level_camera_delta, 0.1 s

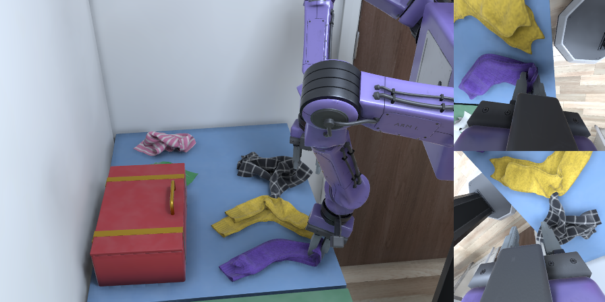R 200 771 1040, 0 100 1, -92 0 39, 48. L 200 870 830, -22 97 7, 93 22 -29, 15. Base. Camera 890, -1 57 82, 100 2 0

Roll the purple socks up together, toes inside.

R500500500500500500500 L500499500500500500495 B500500500
